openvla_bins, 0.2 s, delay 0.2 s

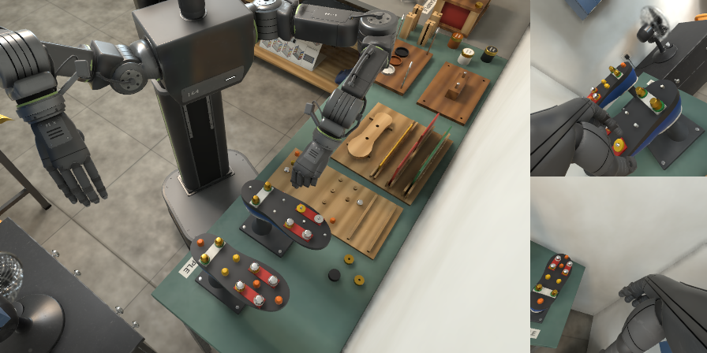R -293 -5 645, -1 55 83, 52 71 -46, 81, tips 13 -10 103, 18 89 104, 3 90 105, -11 90 102, -24 88 86. L 90 7 929, -1 56 83, 65 -62 43, 17, tips 12 -19 105, 13 -60 106, 6 -37 62, -8 -34 55, -18 -33 50. Base. Camera 1015, 2 -55 -83

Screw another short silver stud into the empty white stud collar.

128 128 128 128 128 128 255 128 128 128 128 128 128 128 128 128 128 128 128 128 128 128 125 120 160 127 142 149 55 128 128 128 128 128 128 128 128 128 128 128 128 128 128 128 128 128 128
